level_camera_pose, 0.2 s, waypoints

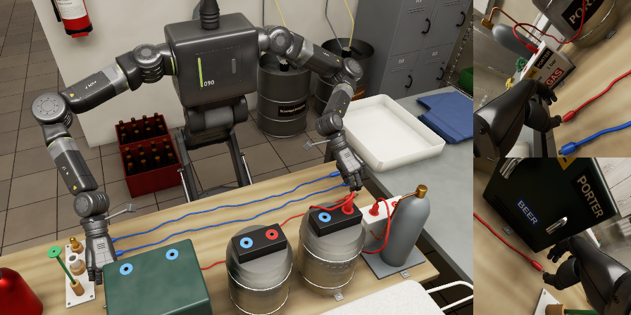R -382 922 531, -12 96 -25, 47 -16 -87, 29, tips 15 25 125, 23 69 125, 6 69 125, -10 40 67, -21 39 60. L 360 923 880, 27 96 -5, -34 14 93, 30, tips 15 -24 124, 24 -69 125, 6 -69 125, -10 -40 66, -22 -39 60. Base. Camera 1002, -2 67 75, 100 3 0
R404730383488596475547484413029t500500500i500500500m500500500r500500500l500500500 L590731470527596495466514593030t500500500i500500500m500500500r500500500l500500500 B500500500

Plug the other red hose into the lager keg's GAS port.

R405732381487596475547484413030t500499500m500501500r500500501l500500501 L590732470527596495466514593030r500501499l501500498
